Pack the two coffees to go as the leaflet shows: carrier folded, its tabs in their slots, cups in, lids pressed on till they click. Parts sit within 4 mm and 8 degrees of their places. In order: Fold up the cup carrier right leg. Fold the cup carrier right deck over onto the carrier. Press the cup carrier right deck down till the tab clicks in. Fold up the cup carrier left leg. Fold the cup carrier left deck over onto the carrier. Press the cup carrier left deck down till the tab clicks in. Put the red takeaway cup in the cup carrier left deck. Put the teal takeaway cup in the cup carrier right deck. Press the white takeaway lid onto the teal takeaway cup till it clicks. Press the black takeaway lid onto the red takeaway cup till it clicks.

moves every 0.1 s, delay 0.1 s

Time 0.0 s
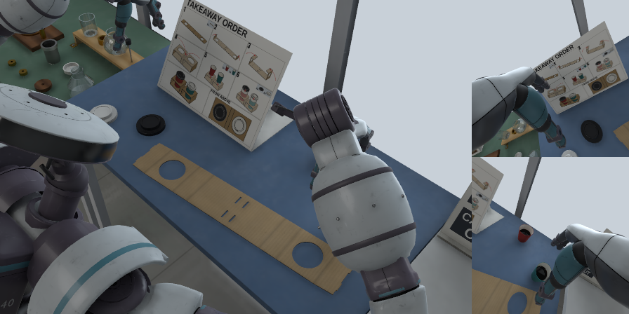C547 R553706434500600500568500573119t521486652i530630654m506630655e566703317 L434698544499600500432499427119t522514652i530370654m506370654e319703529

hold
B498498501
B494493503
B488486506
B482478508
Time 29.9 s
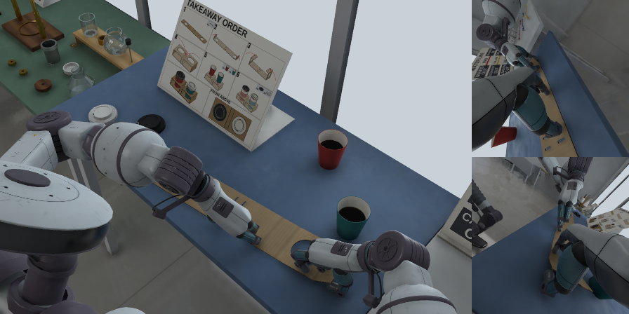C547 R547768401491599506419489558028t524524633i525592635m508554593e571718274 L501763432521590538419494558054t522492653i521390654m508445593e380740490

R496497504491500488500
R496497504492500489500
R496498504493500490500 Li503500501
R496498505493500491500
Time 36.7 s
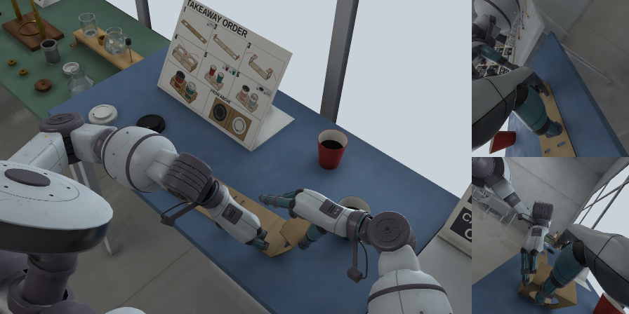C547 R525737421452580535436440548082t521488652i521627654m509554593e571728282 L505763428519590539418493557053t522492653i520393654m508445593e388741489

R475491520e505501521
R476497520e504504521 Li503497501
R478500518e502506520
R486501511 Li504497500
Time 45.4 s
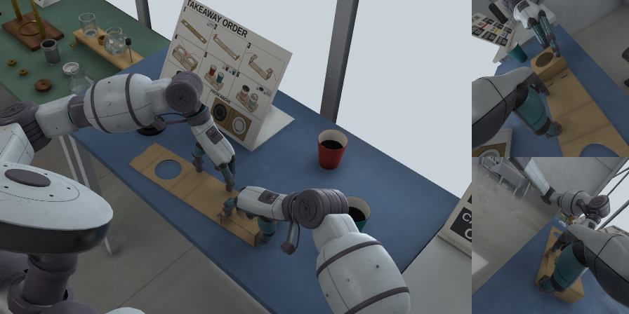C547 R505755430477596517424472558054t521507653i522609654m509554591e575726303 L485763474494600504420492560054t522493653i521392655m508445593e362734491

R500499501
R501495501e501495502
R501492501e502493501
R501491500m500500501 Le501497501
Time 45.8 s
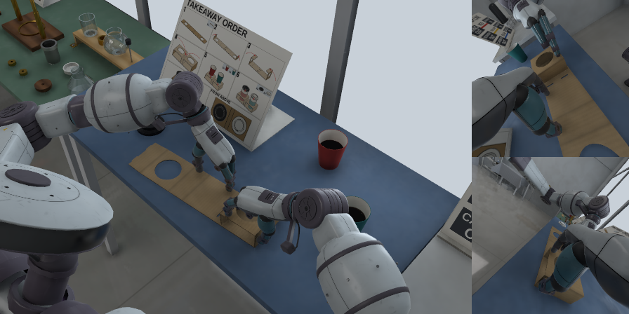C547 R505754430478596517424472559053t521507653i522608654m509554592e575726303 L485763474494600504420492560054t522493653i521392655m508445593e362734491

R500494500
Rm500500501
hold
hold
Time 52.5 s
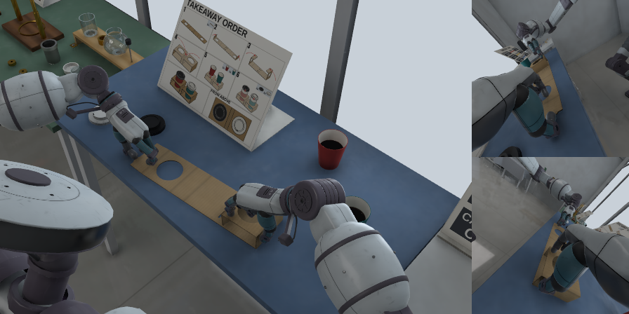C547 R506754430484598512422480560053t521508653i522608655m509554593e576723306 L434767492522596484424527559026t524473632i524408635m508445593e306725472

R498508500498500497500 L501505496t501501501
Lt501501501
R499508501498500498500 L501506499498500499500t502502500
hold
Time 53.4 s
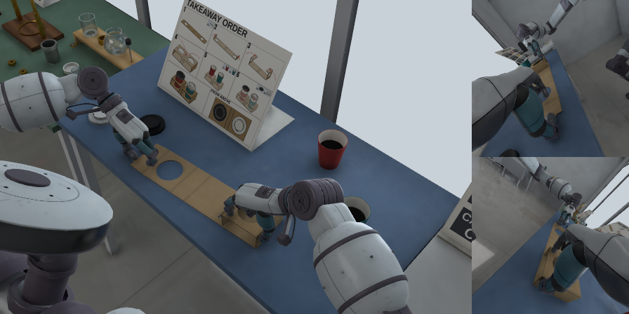C547 R506754430485598512422481560053t521508653i521608655m509554593e576723307 L435767490522596483425528559029t524476633i524408635m508445593e306725472

L503492499502500503500
Ri502499501 L504490498506500508500t500500501
L507490495509500512500t498499500
L509490494511500514500
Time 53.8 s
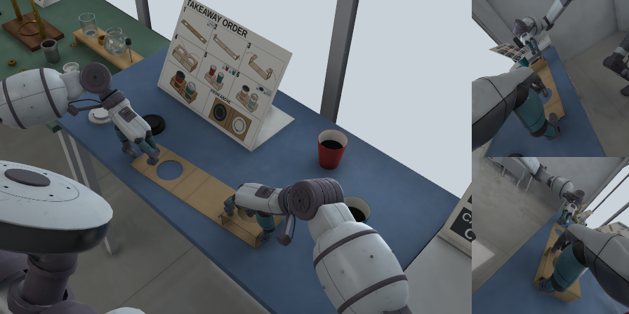C547 R506754430485598512422481560053t521508653i521608655m509554593e576723307 L436764490515598488423519561030t526477634i524408635m508445593e308725473

L510492493511500515500
L511493493512500515500
Ri501500500 L511496493511500514500
L511497493511500514500
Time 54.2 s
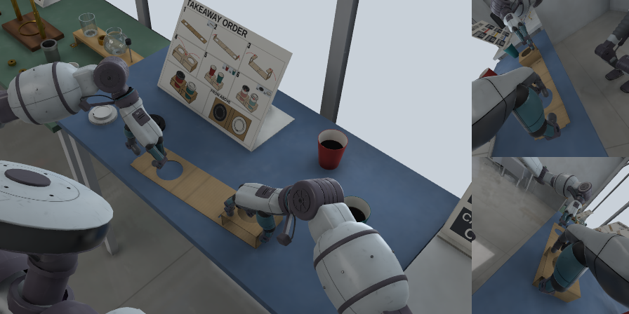C547 R506754430485598512422481560053t521508653i521608655m509554593e576723307 L439760487493600505422492562029t524476633i524408635m508445593e317725479

L508499495508500510500
L504499498504500505500
L498501502499500499500e495495499
Ri501499500 L492503507494500492500e479495491
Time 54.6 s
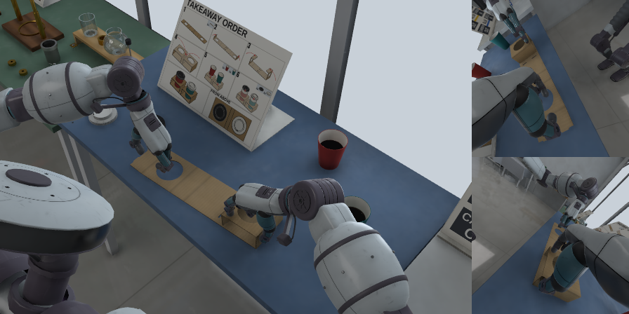C547 R506754430485598512422481560053t521508653i521609655m509554593e576723307 L441760486482597514424477560029t524476633i524408635m508445593e327726483

L488504510490500488500
L488505510489500486500
L488505510489500487500
L488503511490500487500
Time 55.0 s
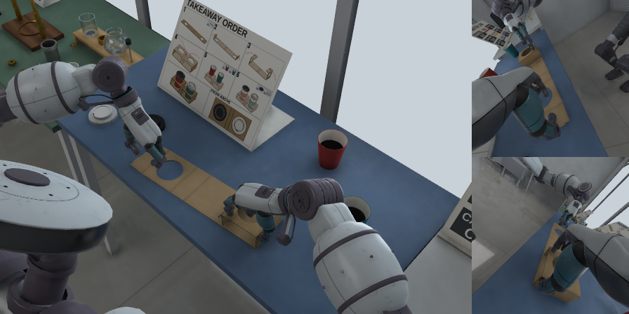C547 R506754430485598512422481560053t521508653i521608654m509554593e576723307 L437761489500600499422501562029t524476633i524408635m508445593e314724477

L489504510490500487500
L490509507491499489500
L491513505492499491500
Ri501499501 L492514503493500491500
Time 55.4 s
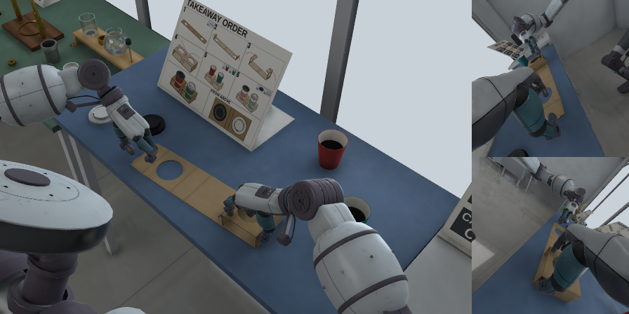C547 R506754430485598512422481560053t521508653i521608654m509554593e576723307 L433763491515598488423520560029t524476633i524408635m508445593e307724473

L493511503495500493500
L497506501497500496500
Ri501499501
L501501501
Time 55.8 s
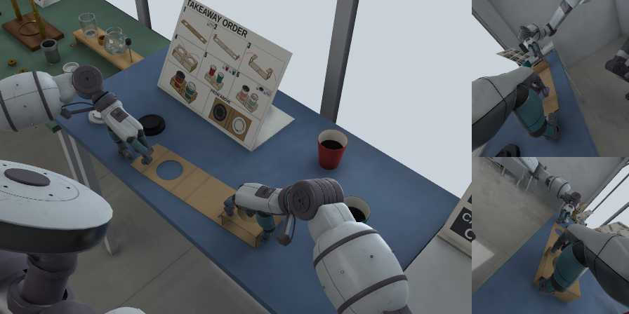C547 R506754430485598512422481560053t521508653i521608655m509554593e576723307 L432766491524595482425530559029t524476633i524408635m508445593e303724470

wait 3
L500502501
hold
hold
Ri502499500
hold
hold
R499503500 L503502503500501500500
R499499500 L505502505
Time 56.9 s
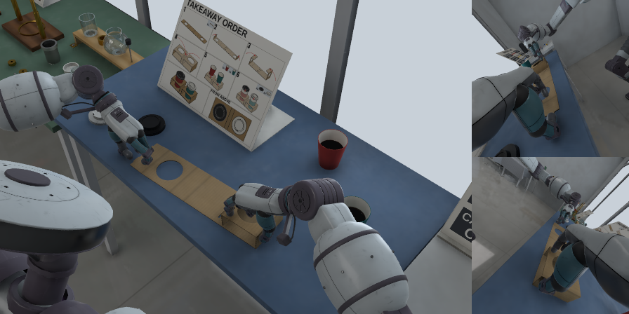C547 R506754430485598512423481560053t521508653i522608655m509554593e576723307 L432766491523596482425530559029t524476633i524408635m508445593e304724470

R502499498i501498500 L504504504
R506500495 L502505501
R505503496i499499500 L501505499499501500500e502499502
R502508499 L502506498499501500500t498500500
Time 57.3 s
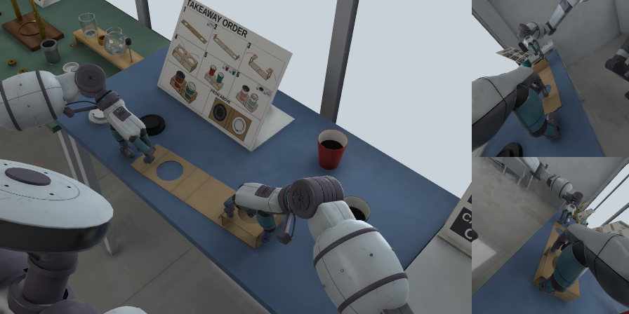C547 R507753429487599510422483560053t521508653i523608655m509554593e576722307 L433767493523596482425529559029t525475633i524408635m508445593e305725471

R501510501i499499500 L503506499
R501512501i499499500 L504506498
Ri499499500 L505506497
L506506496
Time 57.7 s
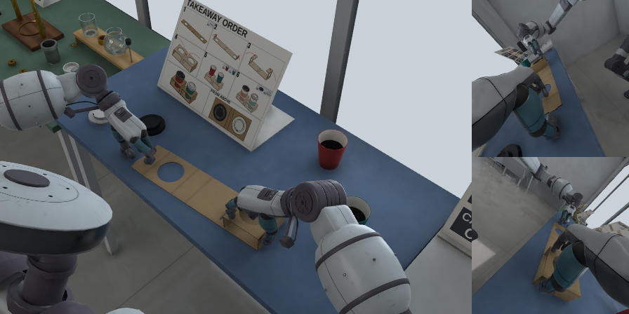C547 R507754428485598512422481560053t521508653i522609654m509554593e576723305 L433767492522596483425528560029t524476633i524408635m508445593e306725472

L506506496
L506506496
Ri499498501 L506505497
R500510503497501497500 L505505498
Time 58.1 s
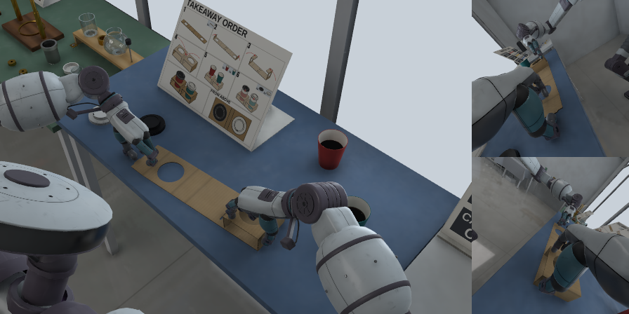C547 R507754428485598512422480559053t521508653i521609654m509554593e576723305 L435767491522596483425528560029t523476633i524408635m508445593e307725472

Ri499498501
Ri499498500 L503506499t501499499
R501511502
hold
L503505499
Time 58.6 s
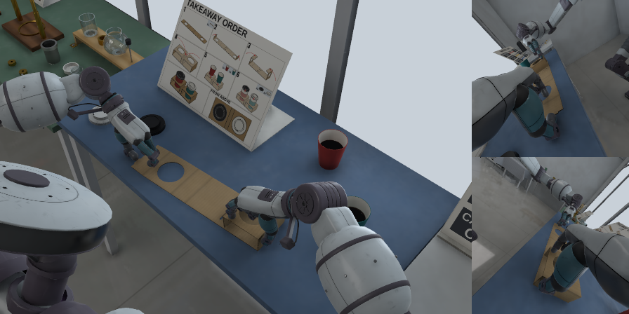C547 R507754428484598512422480560053t521508653i521608654m509554593e576723305 L436767490522596483425527560029t524476633i524408635m508445593e307726472

L503504498
L504502498t501499500
L504498498499500499500
L505494498500500501500
L507491496504500505500
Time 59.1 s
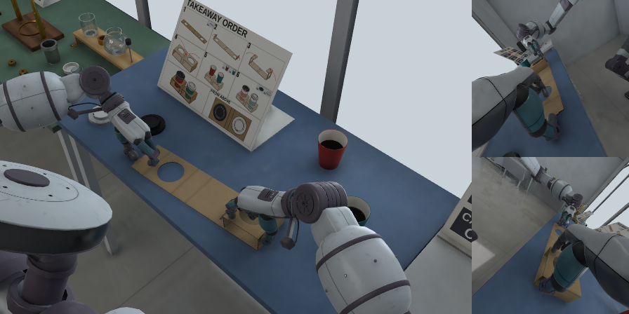C547 R507754428484598512422480559053t521508653i521608654m509554593e576723305 L436766490521596483425527560030t524477634i524408635m508445593e307726472

L509490493507500510500t500497498
L512491491510500513500
L513492490511501514500t500496498
Ri500500501 L514494489511501515500t500495498
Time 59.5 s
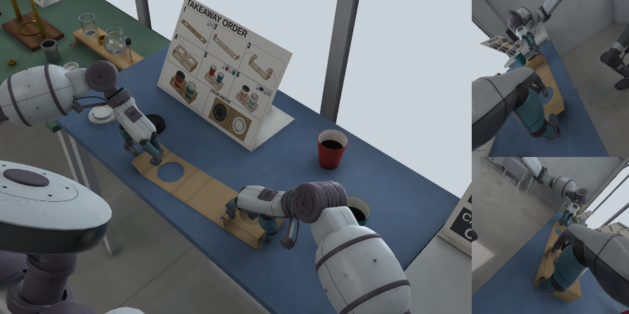C547 R507754428484598512422480560053t521508653i521607654m509554593e576723305 L438762489507600495422508562031t525478634i524408635m508445593e311725476

L514497489511500515500
L514500490511500514500t500496498
L513502491510500513500
L509504494
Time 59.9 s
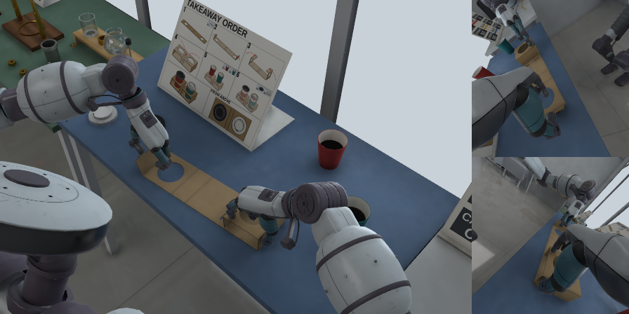C547 R507754428485598512422480560053t521508653i521609655m509554593e576723305 L441759486486598512423481561028t524474632i524408635m508445593e323725482

L503504499
Ri499498500 L495506505495500495500t500500501e486497494
L490507509491500490500t500501502
L488508510489500487500
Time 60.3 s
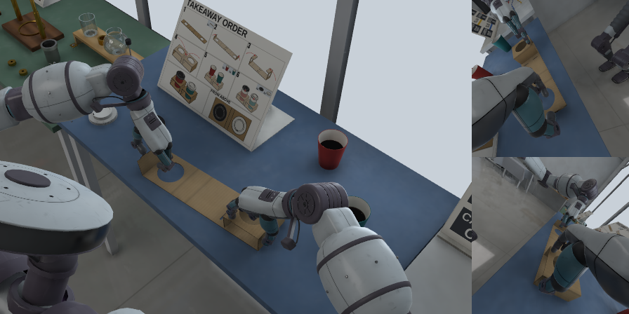C547 R507754428484598512422480560053t521508653i521609655m509554593e576723304 L441759486488599510423485561027t524473631i524408635m508445593e323725482

Ri499498500 L489509510489500487500t500501503
L490508510489500487500t500501502
L490506510489500487500
L490508509490500488500t500501500
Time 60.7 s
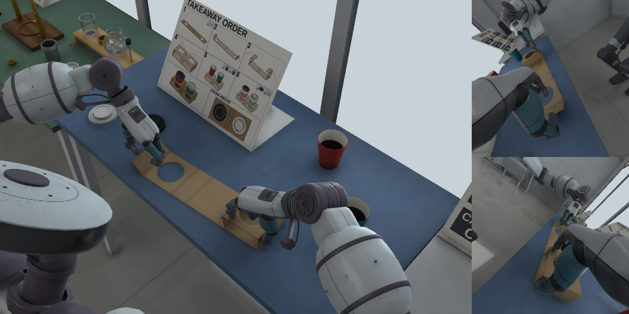C547 R507754428484598512422480560053t521508653i521608655m509554593e576723304 L437761489504600496422506562028t524475634i524408635m508445593e314724477

L490511507491500489500
L491514505492500490500
L492513504493500491500
Ri500498500 L495509503495500495500
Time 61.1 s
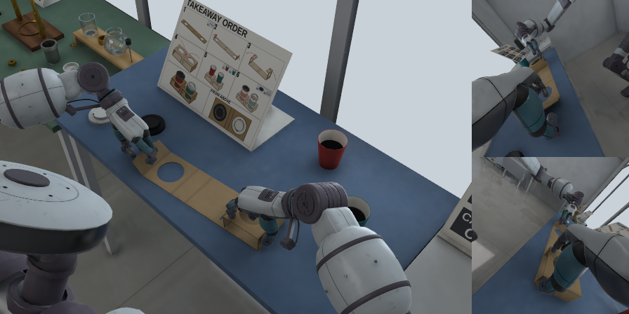C547 R507754428484598512422480560053t521508653i521608654m509554593e576723304 L434765490520597484424525560029t524476634i524408635m508445593e307725472

hold
hold
hold
Ri499498501 L507503492e500498501
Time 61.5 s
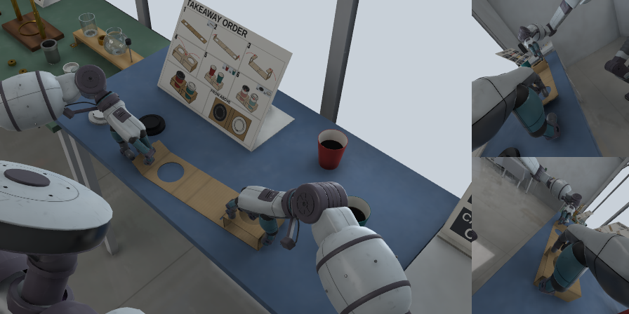C547 R507754428484598512422480560053t521508653i522609654m509554593e576723305 L433766491523596481425530559029t524476634i524408635m508445593e305725471

L513503484501499500500
Ri499498501 L513500485501499501500t500500499
L510495489501500502500
L510480492502500503500
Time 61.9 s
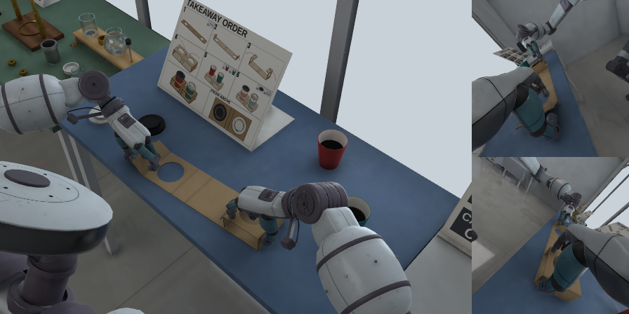C547 R507754428484598512422480560053t521508653i521609655m509554593e576723305 L437766485522596483424528559029t524476633i524408635m508445593e306725472

L512465492503500503500
L516456489504500504500
L520456485504500505500
L524458482503500506500e530496519
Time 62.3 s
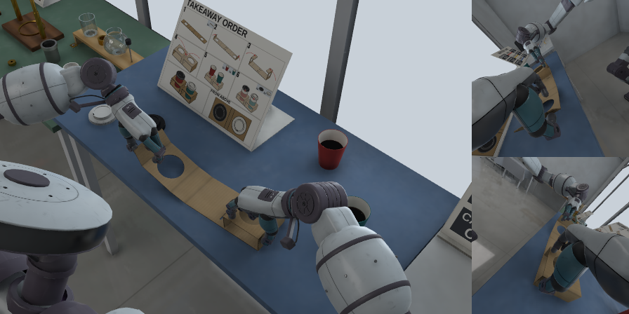C547 R507754428484598512422480560053t521508653i521608655m509554593e576723305 L443749480515598489423519561029t524476633i524408635m508445593e313724477

L528462480503500505500e537495521
L532467477504500505500t500499501
L534472474504500505500
L536479472503500505500
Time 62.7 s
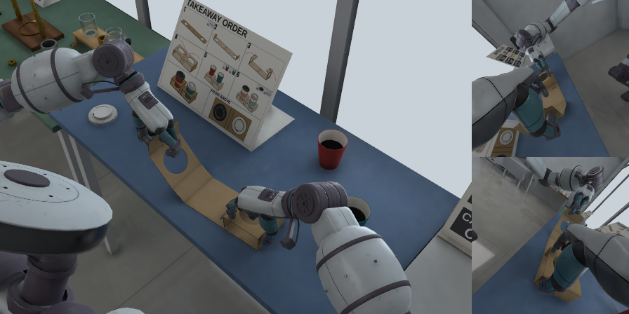C547 R507754428484598512422480560053t521508653i521608655m509554593e576723305 L454735472508599494422511561029t524476634i524408635m508445593e325722484

L537485472503500505500
Ri500498500 L536491473503500504500e549496514
L533496476503500503500t500500499e543494511
L521500485502500502500
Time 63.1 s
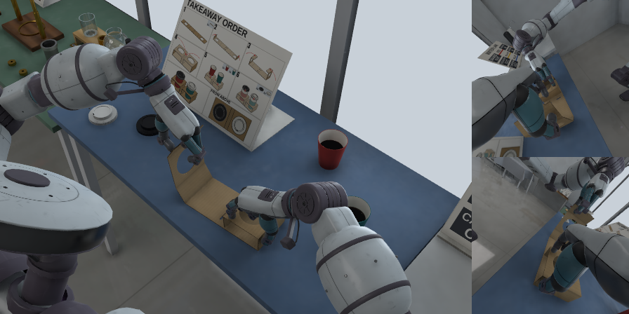C547 R507754428484598512422480560053t521508653i521608655m509554593e576723305 L469728460501600499421501562029t524476634i524408635m508445593e347721492

Lm500501500
hold
L500502502
Ri499497500 Lt500499500
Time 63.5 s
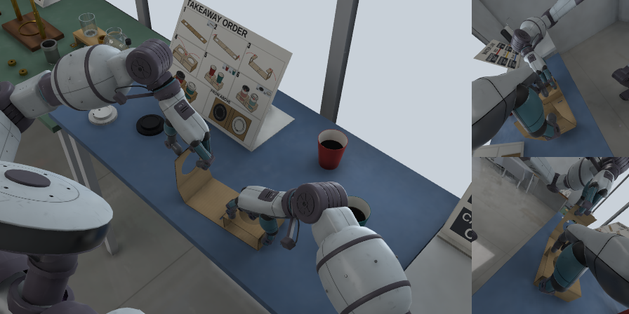C547 R507754428484598512422480560053t521508653i522608654m509554593e576723305 L472728457500600501421499561029t524476633i524408635m508446593e354720493

L499503503499500499500
L484504515497500497500
L469507528495500495500
L462512534495499494500
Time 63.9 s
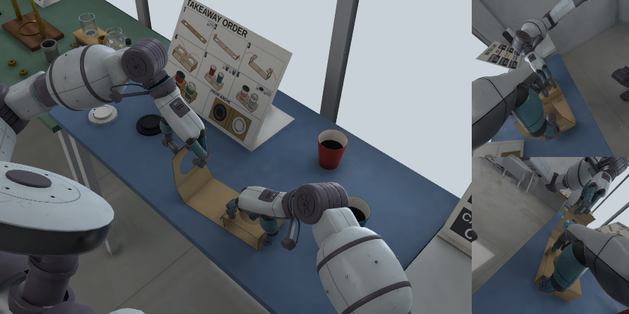C547 R508754428484598512422480560054t521508653i521610654m509554593e576723305 L468729461502600498421503562029t524476633i524408635m508446593e350721492

Ri500496501 L463518532495499495500e444503481
L465523530495500495500e448500480
L467528528496500495500e453500479
L470534526496500496500e457501479
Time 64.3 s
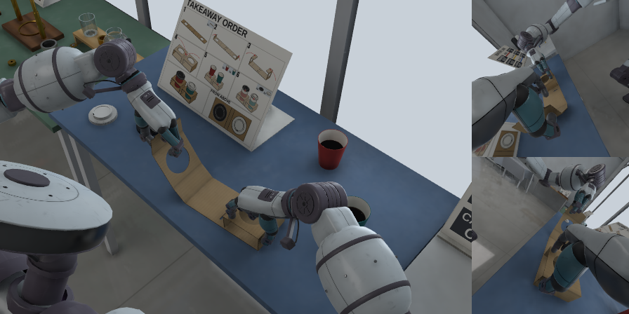C547 R507754428484598512422480560053t521508653i521609654m509554593e576723305 L452736473511599492422514561028t524475633i524408635m508446593e327722485

Ri499496501 L473537524496500496500
L478541520496500496500
L481543516497500496500
L484542511
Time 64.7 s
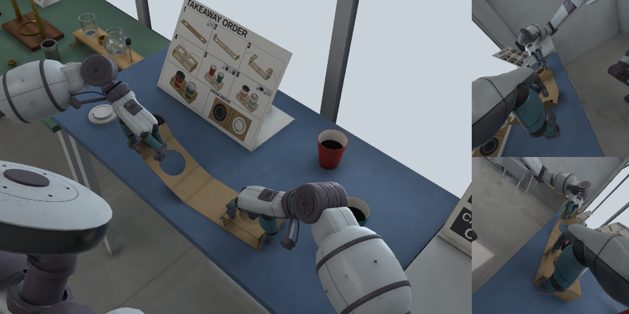C547 R507754428484598512422480560053t521508653i521608655m509554593e576723304 L442752481518597486423523560028t524475633i524408635m508446593e312723476

L486539507
L492532503503500505500
L498523500507500510500
Ri500497500 L503511498509500512500e513499509
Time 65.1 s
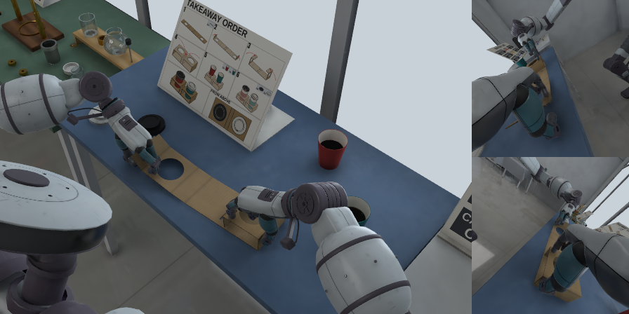C547 R507754428484598512422480560053t521508653i521608655m509554593e576723304 L436767483515598488422519560028t524475633i524408635m508446593e306725472

L505502498510500512500
L505497498510500512500
L505497497509500512500
L506498498508500510500
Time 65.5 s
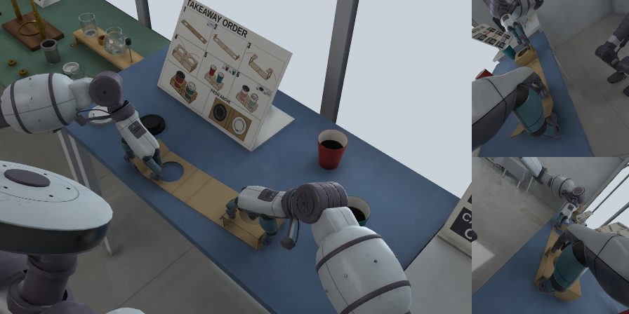C547 R507754428484598512422480560053t521508653i521608655m509554593e576723305 L437767482498600502421497561028t524475633i525408635m508446593e312725476

L506499497507500509500t500501500
L506499497506500508500
L506499497506500508500i500499501
L509499494506500508500
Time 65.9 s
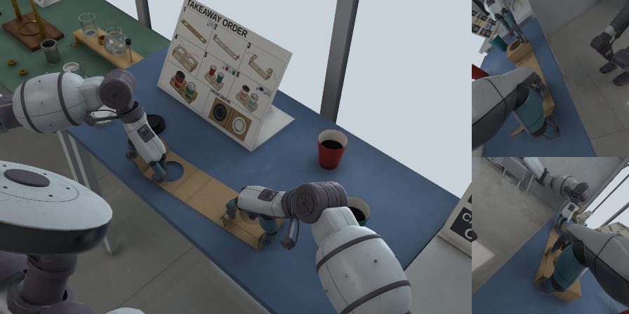C547 R507754428484598512422480560053t521508653i521608655m509554593e576723305 L439766481484598513423479560029t524477634i525409635m508446593e321726481

L512500491505500507500i500498501
Ri500497500 L515501490t500499499
L515503490499500500500t500498499
L514505490494500494500
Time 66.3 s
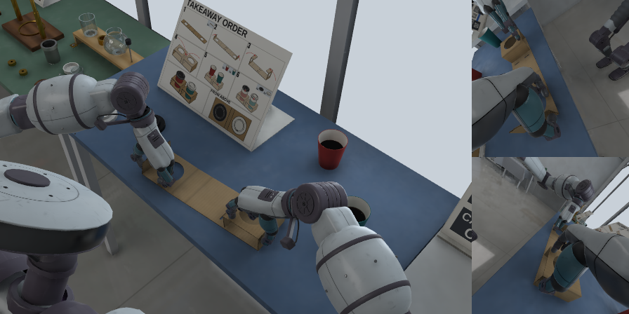C547 R507754428484598512422480560053t521508653i521608654m509554593e576723305 L443766478478596517424472559030t524477634i525408635m508446593e328728484

L513507491491500489500
L510508494489500487500
L506507497489500486500i500501499e479503489
Ri500496501 L504508498489500485500t500499499e477502488
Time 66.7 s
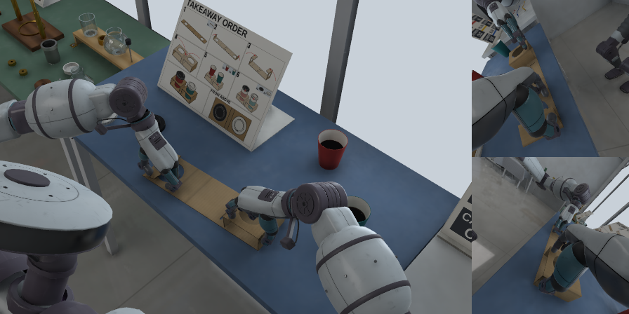C547 R507754428484598512422480560053t521508653i521609654m509554593e576723305 L448768474492600505421491561029t524476633i525407636m508446593e326731482

L504508498489500486500e481503489
L503508499492500491500e488504492
Lt500500502
hold
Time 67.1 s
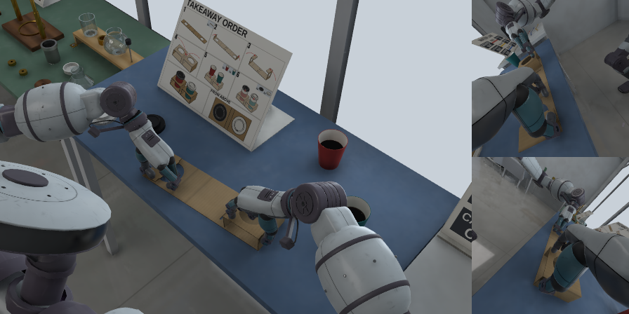C547 R507754428485598512422480560053t521508653i521608655m509554593e576723305 L449768473508600494421509561027t524475631i525408635m508446593e319731478

hold
L500507502502500503500t500501503
L498505503505500508500
L497502505507500510500t500503504
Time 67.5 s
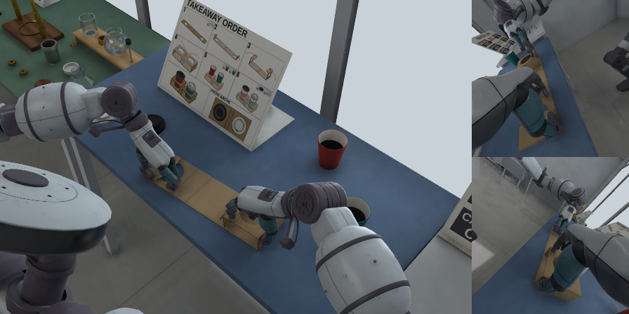C547 R507754428485598512422480560053t521508653i521609655m509554593e576723304 L449768473502600499421502561026t524473632i525408635m508446593e321731479

L495501506507500509500
L494500506506500508500
L494499506505500507500t500502501
L494499507504500505500t500502501
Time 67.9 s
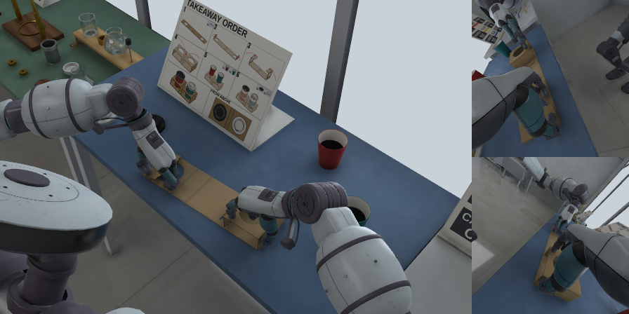C547 R507754428484598512422480560053t521508653i521608655m509554593e576723304 L446767475491599507421488561029t524476635i525408635m508446593e324730481

L493500507502500503500
L493501507t500501500
Ri500495500 L493503507499500500500t500499498m500500501
L493504507498500499500
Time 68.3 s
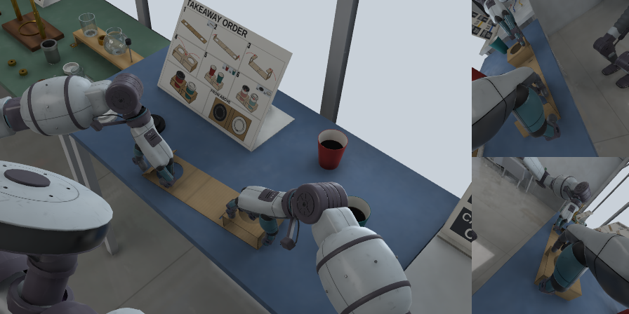C547 R507754428484598512422480560055t521508653i521612654m509554593e576723305 L443766478487599511422483560030t524477635i525408635m508446592e324728481

Ri501491501 L494504506498500498500m500500502
Ri501490501 L494506506497500497500
Ri501488501 L494505506496500496500
L494500507494500495500
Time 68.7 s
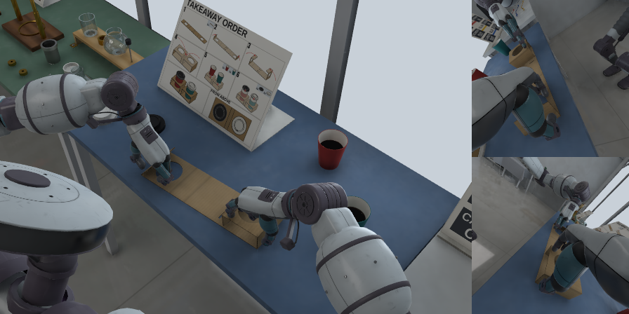C547 R507754428485598512422480560055t521508653i520613654m509554593e576723305 L442766479491599508422488561030t524476633i525408635m508445590e321727480

Ri502486501 L494493506492499493500
Ri502486501 L495487505490499490500m500501503
Ri502486501 L497483504489500487500t500502503i499498503m500501503
Ri502486501 L499484504489500486500t498505509i498497508m500501500e480493490
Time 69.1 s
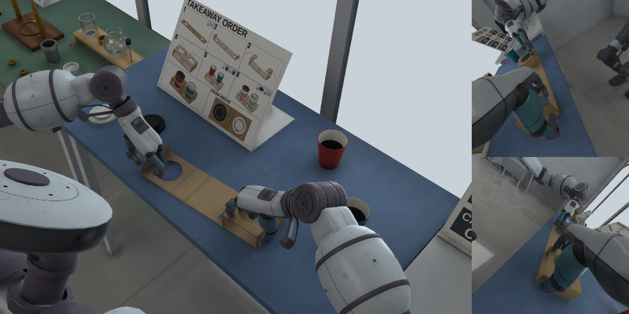C547 R507754428485598512422480560054t521508653i521610654m509554593e576723305 L440760480505600496421507561030t524477634i524408635m508446594e313725476

L499487504488500485500t497508514i497491514m500500499
Ri502486501 L499490506488500485500t498508515i498493516
Ri502485501 L498493508488500485500t501510511i499489511
L498496509487500484500t502509506i500492505
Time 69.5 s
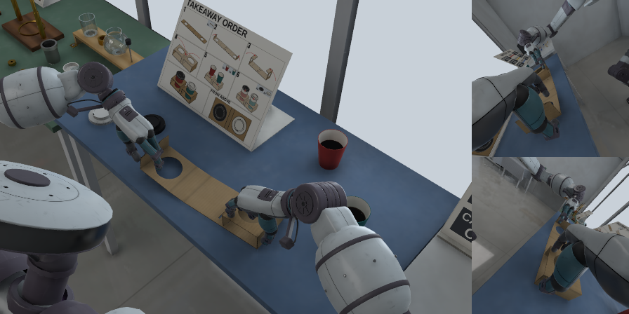C547 R507754428484598512423480560054t521508653i521611655m509554593e576723305 L440755481523595482425530559044t521486650i521398652m508446593e307724473

Ri502484500 L499499508487500484500t500512502i500489501
L502502505488500485500t502511500i500489500
Ri502483500 L506502503489499486500t502513500i500488500e499510496
L506502502492499491500t499512500i500491500
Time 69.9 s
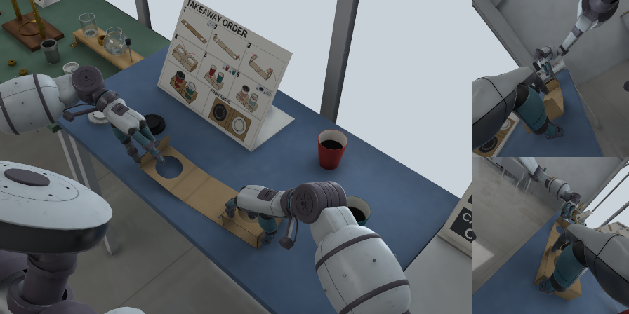C547 R507754428484598512423480560054t521508653i521610654m509554593e576723305 L441754482544583466434555551065t523499653i521384655m508446593e304727469

Lt497510499i500491499
Ri502483500
hold
Ri502482500 Lt500501500
hold
L502500501
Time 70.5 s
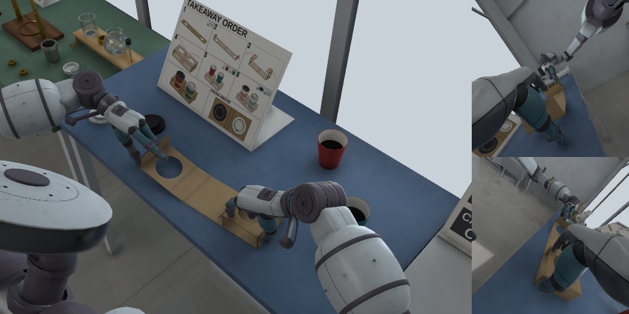C547 R507754429484598512423480560054t521508653i521610654m509554593e576723305 L442754483548579462437561548082t521512652i521374654m508446593e304729469

Ri502482500
Ri502481500
hold
hold
R502503500 L504499498496500494500
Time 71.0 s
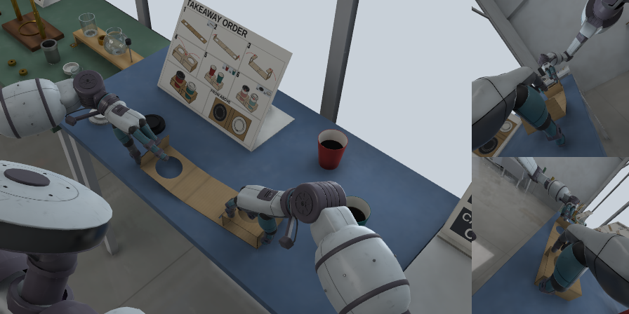C547 R507754428484598512423480560054t521508653i521610654m509554593e576723305 L442753483548579462437561548082t521512652i521374654m508446593e304729469

R502494500497500496500i503480500e502490507 L506498495493500489500e499516494
R498483501499501492500e503484510 L507501494494499492500e501519494
R491474504502501488500i502489499e504481516 L508502493e504515497
R475477514503501487500i499510500e503484534 L508502492499500499500t500501500
